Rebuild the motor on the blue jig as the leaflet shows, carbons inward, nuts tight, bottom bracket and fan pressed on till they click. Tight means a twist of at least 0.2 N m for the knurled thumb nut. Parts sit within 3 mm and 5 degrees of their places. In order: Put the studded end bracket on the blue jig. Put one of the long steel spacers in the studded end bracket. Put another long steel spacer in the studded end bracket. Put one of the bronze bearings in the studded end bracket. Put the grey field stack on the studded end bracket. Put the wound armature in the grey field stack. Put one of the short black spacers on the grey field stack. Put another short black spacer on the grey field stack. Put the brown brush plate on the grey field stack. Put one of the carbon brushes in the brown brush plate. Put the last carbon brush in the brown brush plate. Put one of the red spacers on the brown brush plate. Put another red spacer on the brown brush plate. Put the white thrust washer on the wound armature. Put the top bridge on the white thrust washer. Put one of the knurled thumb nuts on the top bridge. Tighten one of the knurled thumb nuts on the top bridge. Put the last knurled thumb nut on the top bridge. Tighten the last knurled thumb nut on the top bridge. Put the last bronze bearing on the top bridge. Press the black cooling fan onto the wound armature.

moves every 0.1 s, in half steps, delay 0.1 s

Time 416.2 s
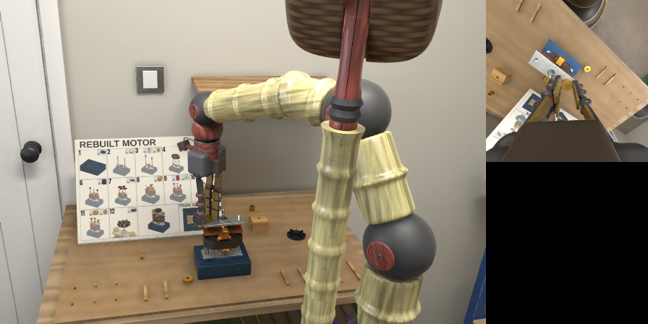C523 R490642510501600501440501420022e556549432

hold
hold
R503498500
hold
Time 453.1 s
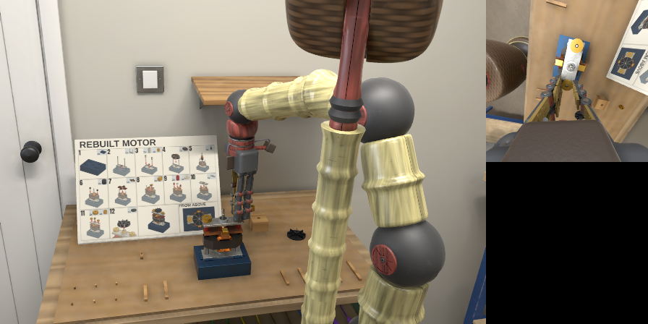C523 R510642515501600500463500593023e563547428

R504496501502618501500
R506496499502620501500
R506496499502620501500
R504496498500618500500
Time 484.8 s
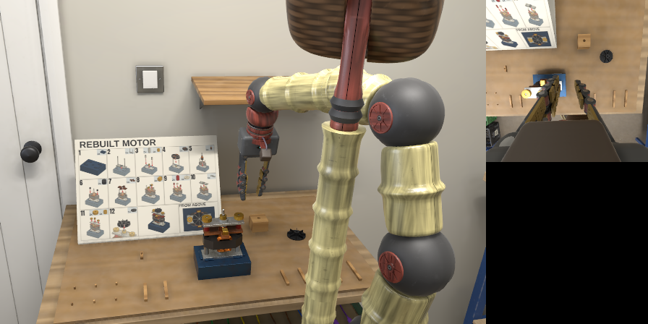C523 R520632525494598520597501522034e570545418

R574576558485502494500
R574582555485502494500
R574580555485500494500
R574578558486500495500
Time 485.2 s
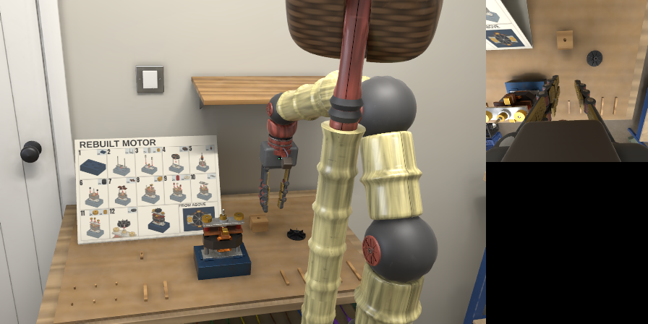C523 R538651540498600505598501522034e566549440

R574574558488500496500
R570568557
R561560553
R544542538
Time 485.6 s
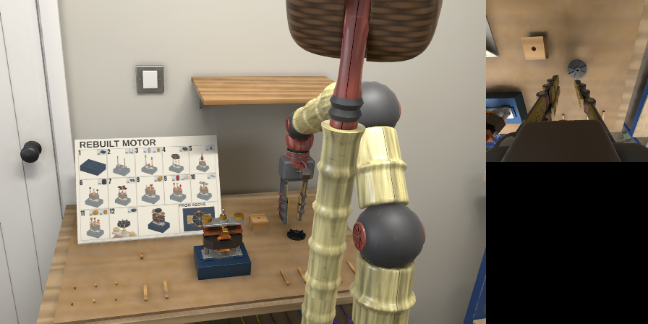C523 R552664551499600499598501522034e567554454

R526526525
R512510511
hold
hold
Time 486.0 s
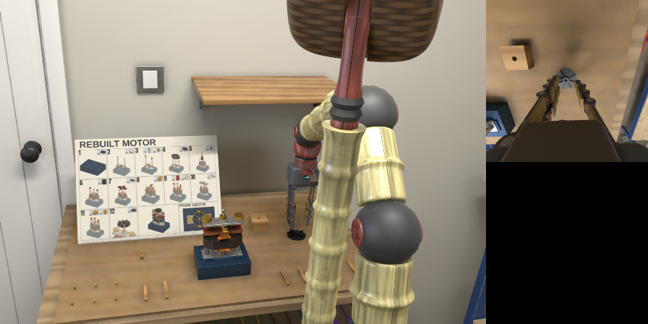C523 R557670556499600500598501522034e568558460

hold
hold
hold
R498498499
R497498498
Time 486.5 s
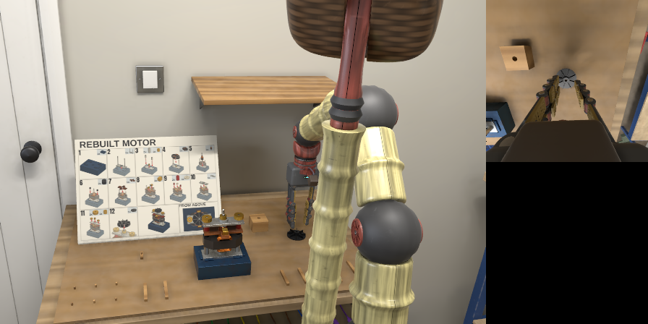C523 R557670556500600500598500522034e568558460

hold
hold
hold
R501508498500500500493
R500518497
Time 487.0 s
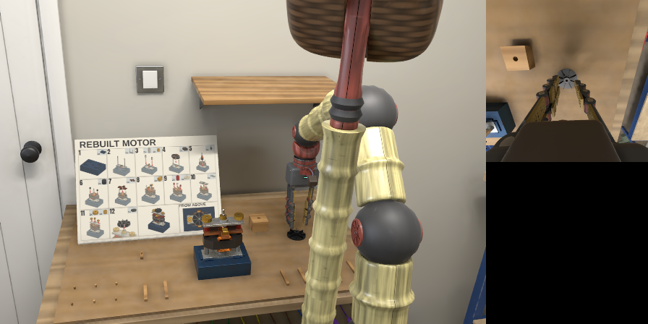C523 R557670556500600500598500522034e568558460

R500524497
R500524497
R500520497
R500512500
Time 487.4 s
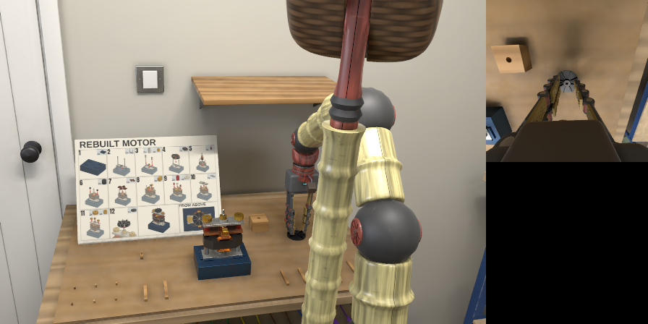C523 R557677556500600500598500522027e568560463

R501504498
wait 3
R501500498500500500490
R501500498500500500490
R501500498500500500490
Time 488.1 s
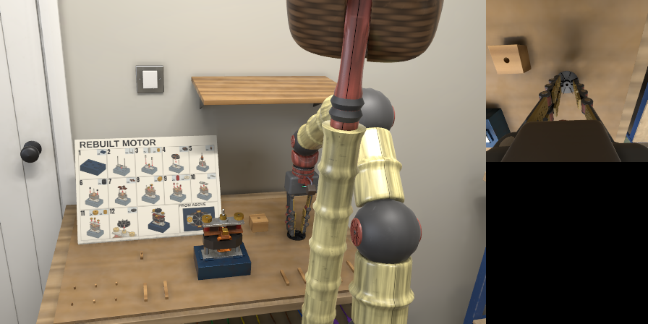C523 R557677556500600500598500522027e568560463

hold
R500500497500500500484
hold
hold
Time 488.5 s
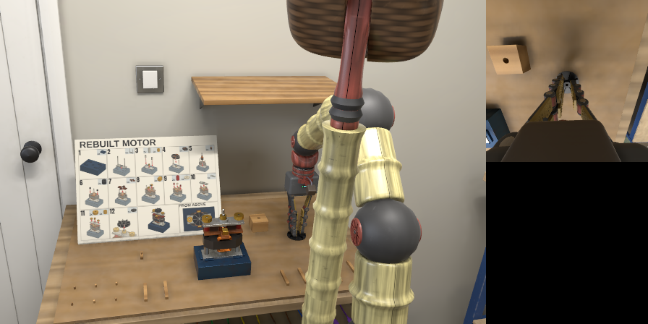C523 R557677556500600500598500522014e568560463

hold
hold
hold
R498496499500500500492
R492484494
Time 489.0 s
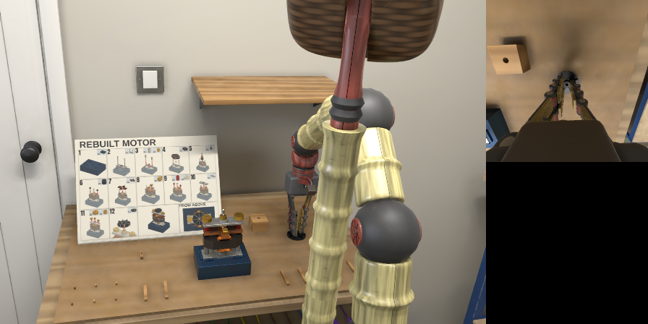C523 R557677556500600500598500522013e568560463

R482466487
R460444473
R440430460
R424420451
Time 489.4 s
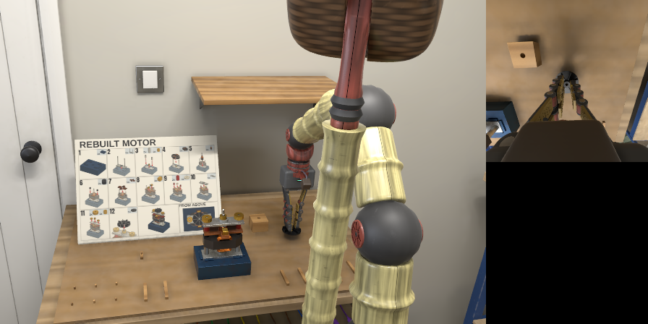C523 R549667551500600501598500522012e566556456

R418420446
R416418445
R416418445
R417418443
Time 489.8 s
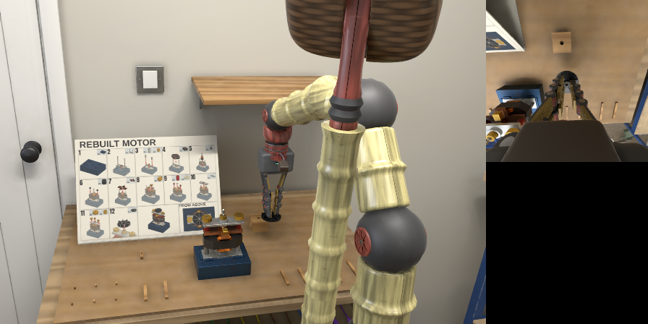C523 R533652541501600501598499522012e563552447

R417418443
R419420442
R419422442
R421428446
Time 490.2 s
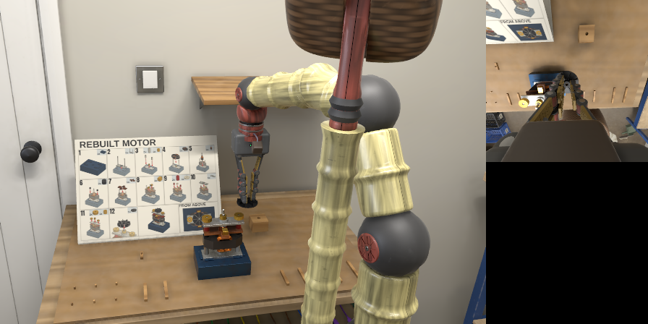C523 R514636529501600501598499522012e561548438

R429436452
R447452463
R466470475
R484484488
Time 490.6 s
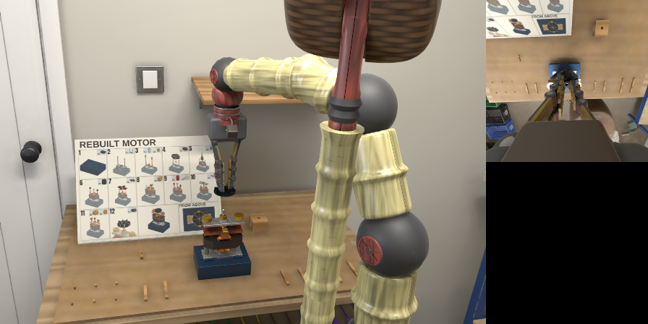C523 R500624520501600500598499522012e559547434

hold
hold
R504498498
hold
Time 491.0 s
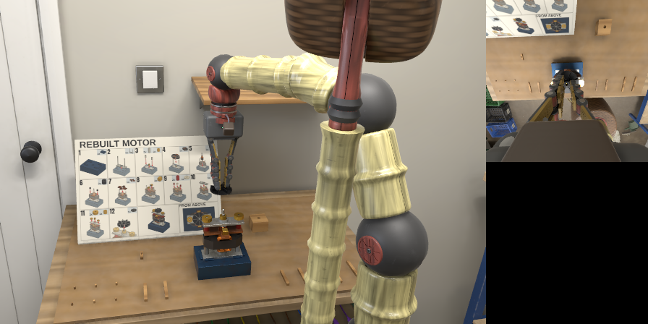C523 R499623520500600500598500522012e558547433

hold
hold
R506496499
hold
hold
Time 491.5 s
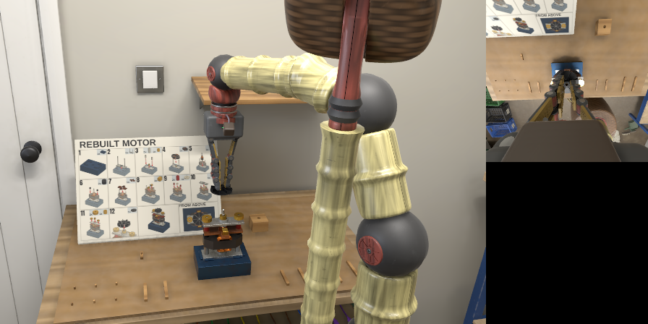C523 R499623519500600500598500522012e558547433

hold
R507512488
R509528474
R512536467500500500500
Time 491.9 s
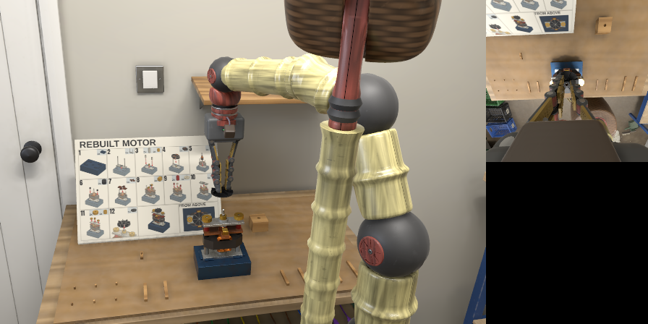C523 R500625518500600500598500522012e559547433

R511534468
R508530479
R504520491
R503508500
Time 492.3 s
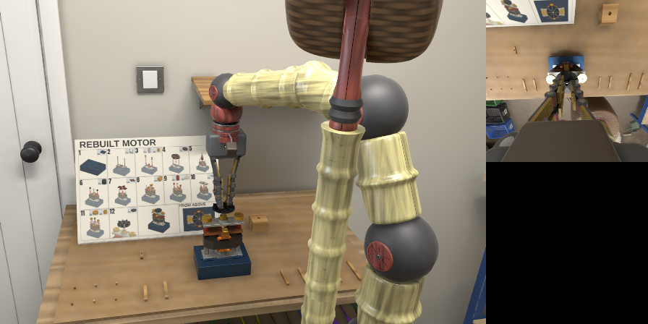C523 R501633512500600500598500522012e561546429

hold
hold
hold
R504504498
R503510500
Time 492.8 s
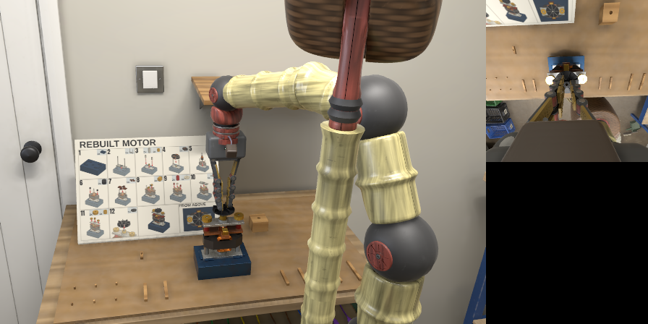C523 R501634513500600500598500522012e561546429

R503512500
R503510500
hold
hold
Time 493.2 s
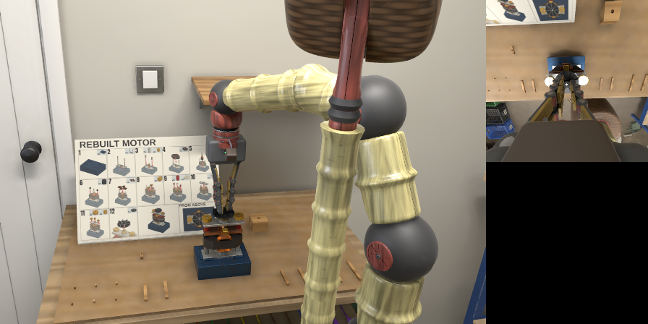C523 R501636513500600500598500522012e561547429

R503510500
R503518500
R504526498
R502532497
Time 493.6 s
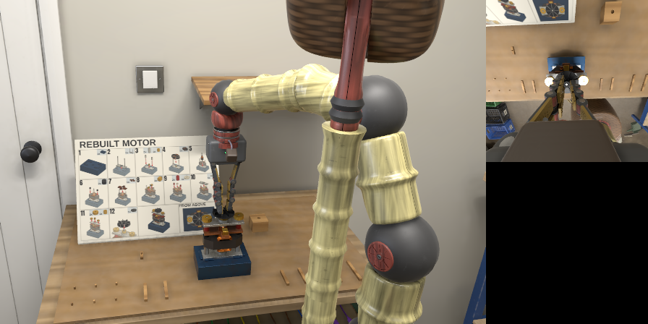C523 R501636513500600500598500522012e560547429

R504532498
hold
hold
R504524498
